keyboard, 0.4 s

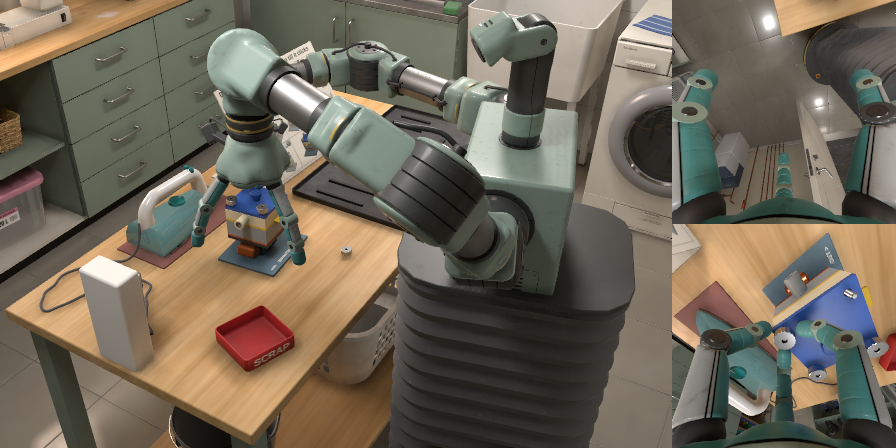R -204 900 1476, 0 100 0, -5 0 -100, 32, tips 0 -24 146, 21 12 147, -21 12 146. L -108 584 828, 0 100 0, 28 0 96, 142, tips 0 82 147, 71 -41 147, -71 -41 147. Base. Camera 1060, 0 57 82, 100 0 0

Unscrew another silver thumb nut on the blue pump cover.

R> a1 e46 x8 thumb 0 4 0 index -5 -3 0 middle 4 -2 0
